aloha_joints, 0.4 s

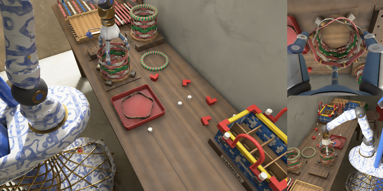R joints -26 15 -2 110 1 56 -31, 428 163 149, -1 0 -100, 59 81 -1, 137, tips 0 -78 147, 67 37 147, -65 37 147. Torso joints 476. Base. Camera 195 -593 757, 29 56 -77, 88 -48 -1
[-0.450, 0.254, -0.042, 1.918, 0.016, 0.986, -0.537, 0.97, 0.000, -0.078, 0.147, 0.067, 0.037, 0.147, -0.065, 0.037, 0.147, 0.476, 0.000, 0.000, 0.000]

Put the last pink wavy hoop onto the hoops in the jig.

[-0.449, 0.272, -0.041, 1.911, 0.018, 0.992, -0.539, 0.89, 0.000, -0.079, 0.147, 0.068, 0.037, 0.147, -0.066, 0.038, 0.147, 0.475, 0.000, 0.000, 0.000]
